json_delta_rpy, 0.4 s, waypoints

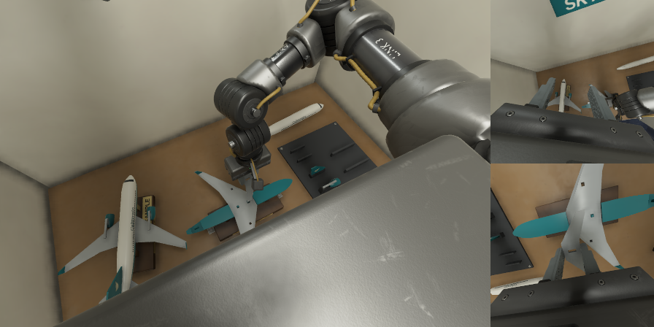R 371 -163 160, 0 -1 -100, -4 100 -1, 31. L 485 17 638, 50 5 -87, -37 -89 -26, 62. Base. Head -26 61. Camera 110 -29 765, 44 -21 -87, -44 -90 0

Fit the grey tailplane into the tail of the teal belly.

{"right": {"position": {"x": -37.7, "y": 148.1, "z": -16.3}, "rotation": {"roll": 0.1, "pitch": 0.1, "yaw": -0.1}, "grip": 0.23}, "left": {"position": {"x": -0.1, "y": 0.0, "z": 0.0}}}
